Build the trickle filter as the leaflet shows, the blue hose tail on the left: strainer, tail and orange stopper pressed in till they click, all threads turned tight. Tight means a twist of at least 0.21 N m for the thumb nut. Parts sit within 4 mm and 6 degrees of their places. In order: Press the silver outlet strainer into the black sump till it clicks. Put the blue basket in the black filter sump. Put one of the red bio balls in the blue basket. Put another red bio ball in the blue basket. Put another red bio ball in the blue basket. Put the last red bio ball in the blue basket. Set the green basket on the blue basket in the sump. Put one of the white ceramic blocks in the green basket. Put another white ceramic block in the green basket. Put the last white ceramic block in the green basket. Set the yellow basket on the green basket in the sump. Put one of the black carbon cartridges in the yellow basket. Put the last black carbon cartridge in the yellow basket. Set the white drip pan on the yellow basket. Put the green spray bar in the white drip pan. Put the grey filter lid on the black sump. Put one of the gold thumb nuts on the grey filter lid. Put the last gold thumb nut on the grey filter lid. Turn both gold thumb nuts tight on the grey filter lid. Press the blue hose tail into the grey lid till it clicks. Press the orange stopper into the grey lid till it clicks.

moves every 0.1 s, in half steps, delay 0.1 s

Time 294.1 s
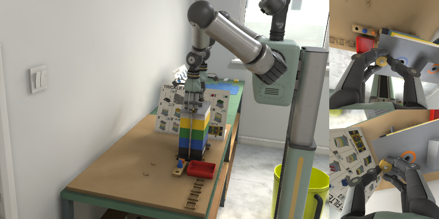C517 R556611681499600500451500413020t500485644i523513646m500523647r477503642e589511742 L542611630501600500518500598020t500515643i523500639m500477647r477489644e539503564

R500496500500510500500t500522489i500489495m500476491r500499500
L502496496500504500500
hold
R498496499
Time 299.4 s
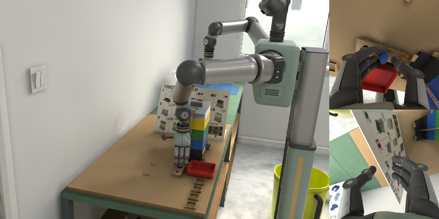C517 R571600737499600500445500416037t500472645i523526646m500526646r477525646e637518769 L531668604500600500502500600032t500525645i523476647m500476647r477475647e531554543

hold
L501498498
hold
R501498498
hold
L501498498
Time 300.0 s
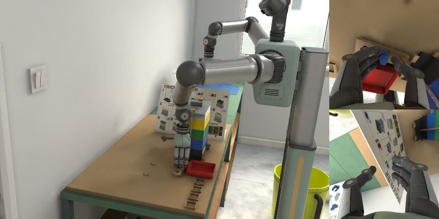C517 R571600737499600500445500416037t500472645i523526646m500526646r477525646e637518769 L531668604500600500502500600032t500526645i523476647m500476647r477476647e531554543

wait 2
Lt500498500i500502500m500502500r500502500
Lt500495500i500505500m500505500r500505500
Lt500495500m500505500r500509500
Lt500495500i500505500m500505500r500505500
Lt500495500i500505500m500505500r500505500
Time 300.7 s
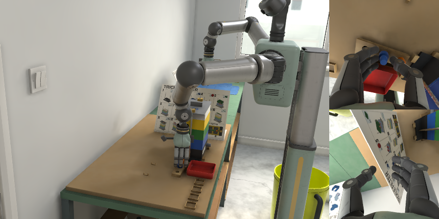C517 R571600737499600500445500416037t500472645i523526646m500526646r477525646e637518769 L531668604500600500502500600023t500521645i523481647m500481647r477482647e531554543

Lt500495500i500505500m500505500r500504500
Lt500497499i500501499m500502499r500502499
Lt500496498i500501499m500503499r500502499
L501498498t500494498i500502499m500505498r500503499
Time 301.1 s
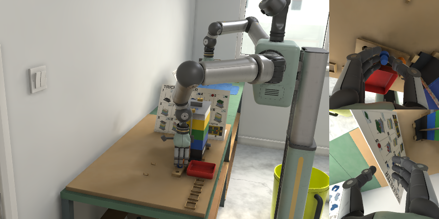C517 R571600737499600500445500416037t500472645i523526646m500526646r477525646e637518769 L531668604500600500502500600018t500518645i523484646m500482647r477485646e531554543

L501484498m500505499
L503466499t500496499
L503444499500492500500t500496499i500502500r500502500
L503424499502480501500t500496499m500505499
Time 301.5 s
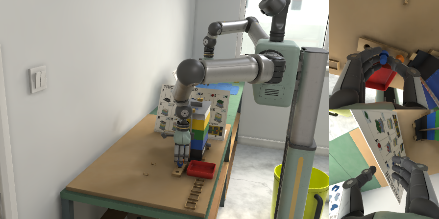C517 R571600737499600500445500416037t500472645i523526646m500526646r477525646e637518769 L531661604499600500500500600014t500515644i523486646m500484647r477488646e531551541

L504408500500472500500t500495499i500502500r500502500e509450484
L507400499501466498500t500494498i500502499m500506498r500502499e512444488
L506394501501464498500t500493497i500503499m500508497r500503499
R503500499 L505396498501464498500t500493497m500509497r500503499
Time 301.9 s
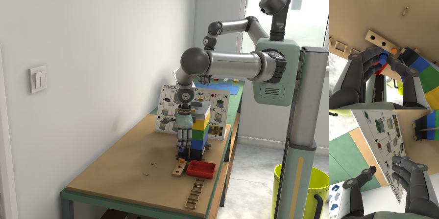C517 R571600737499600500445500416037t500472645i523526646m500526646r477525646e637518769 L532640603499600501476499597013t500514644i523489645m500483647r477490645e535539536

L504396500500464500500t500492497i500503500e519430491
L504394500498464499500t500492497m500510497e523410497
L506396501499464497500t500491497i500502500r500502500e528414501
L507400503499464497500t500492498m500510497e530424500
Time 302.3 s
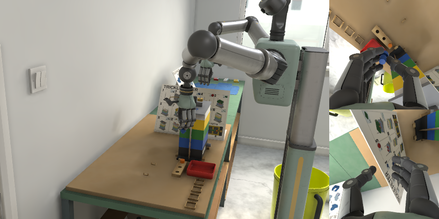C517 R571600737499600500445500416037t500472645i523526646m500526646r477525646e637517769 L532618603499600500451499587012t500513643i523491645m500483647r477492645e540523534

L508410512501464498500t500495498i500499500m500509497r500500501e528430510
L512422523500464500500t500498500m500508498r500498501e520440520
L518438538500464500500t500499500i500497501m500507498r500497501e512442538
L523452553501464498500t500501500i500497501e505446553
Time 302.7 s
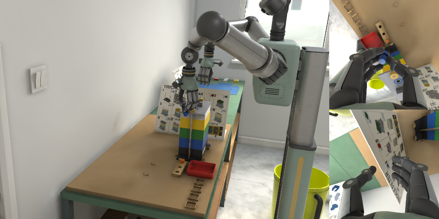C517 R571600737499600500445500416037t500472645i523526646m500526646r477525646e637517769 L535601608499600500429499570013t500514644i523490645m500483648r477491646e545509538

L525468568501464498500m500506498r500497501e495460567
L529482578501464498500i500498501
L532492586500464500500m500504499
L534500591500464500500t500499500
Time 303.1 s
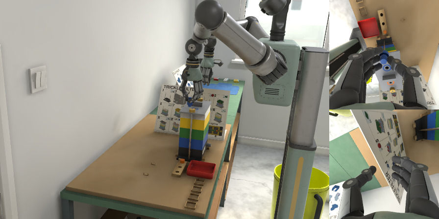C517 R571600737499600500445500416037t500472645i523526646m500526646r477525646e637518769 L540596622500600500414500551014t500516645i523488646m500484647r477489646e544503548

L535512590501466498500i500499500r500499500
L534522582501468498500m500503499e482504592
L520530550502480501500
L508534517502492501500
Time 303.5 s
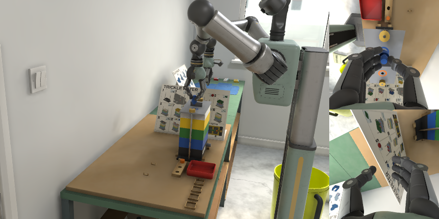C517 R571600738499600500445500416037t500472645i523526646m500526646r477525646e637517769 L547601642500600499404500529014t500517645i523487646m500484647r477488646e539502572

L502522496
hold
hold
hold
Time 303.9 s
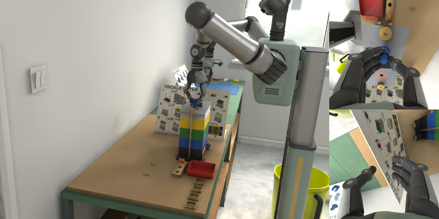C517 R571600737499600500445500416037t500472645i523526646m500526646r477525646e637517769 L547604642500600500404500528014t500517645i523487646m500484647r477488646e538504573

L504510500498500499500
L504522500496500498500
L503524499
L502522496
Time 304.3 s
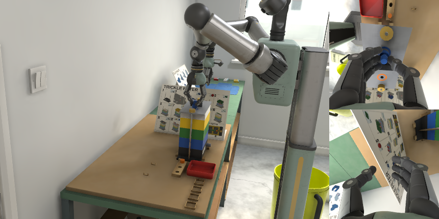C517 R571600738499600500445500416037t500472645i523526646m500526646r477525646e637517769 L547607642501600498404502528014t500517645i523487646m500484647r477488646e536506575

L502520495
L502520495
L502524496t500497499m500503500r500501500
L500528496t500494498i500502499m500504499r500502499
